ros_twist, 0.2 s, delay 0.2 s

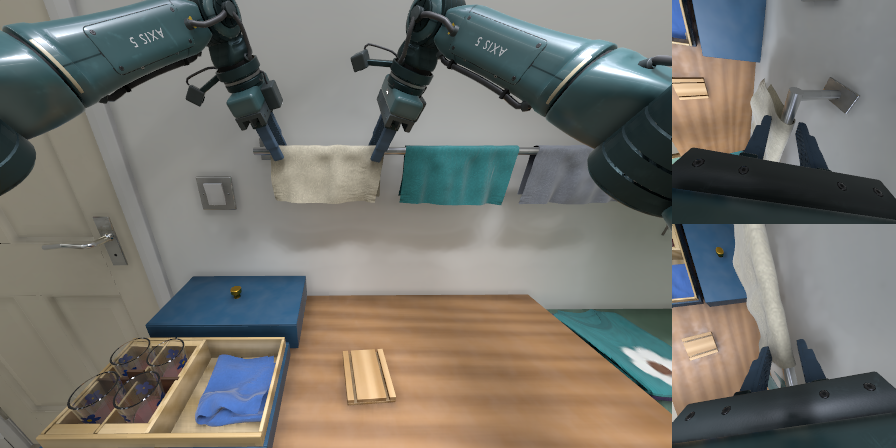R 613 -82 433, 45 27 -85, 88 1 47, 36. L 610 120 436, 45 -25 -86, 89 2 46, 35. Base. Head 0 22. Camera 122 0 465, 93 0 -38, 0 -100 0

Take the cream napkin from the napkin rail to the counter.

right_twist: {linear: {x: 0.000, y: 0.000, z: 0.000}, angular: {x: 0.00, y: 0.00, z: 0.00}}
right_gripper: {position: 0.033}
left_twist: {linear: {x: 0.000, y: 0.000, z: 0.000}, angular: {x: 0.00, y: 0.00, z: 0.00}}
left_gripper: {position: 0.032}
cmd_vel: {linear: {x: 0.000, y: 0.000}, angular: {z: 0.00}}
head: {pan: 0.00, tilt: 0.00}
